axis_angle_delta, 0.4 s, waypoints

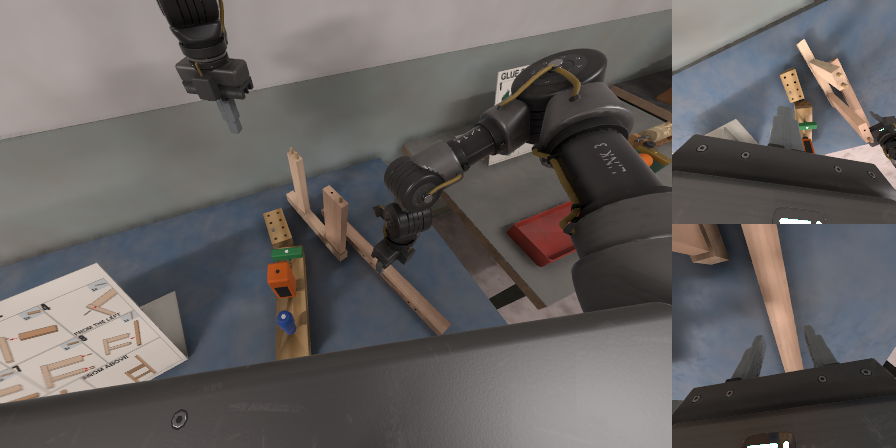R 374 -187 65, 0 0 -100, 53 -85 0, 54. L 599 140 357, -1 0 -100, -34 -94 0, 0. Base. Camera 121 -9 658, 55 -8 -83, -14 -99 0

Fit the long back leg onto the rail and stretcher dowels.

right position: -0.3 -0.3 -5.1; rotation: -0.08 -0.52 -0.85 0.8
left position: 0.0 -0.1 0.0
base: 0.0 0.0 0.0
